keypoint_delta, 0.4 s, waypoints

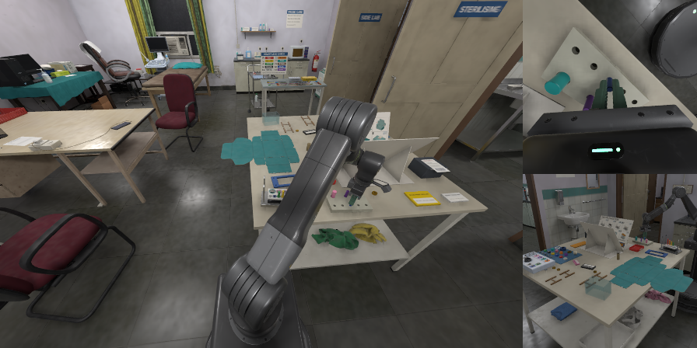R 423 623 539, 0 100 0, -63 0 -77, 8. Base. Head -4 40. Camera 674, 0 64 76, 100 0 0

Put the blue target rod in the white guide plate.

R486366501494501496505501507 B500500500 E501500
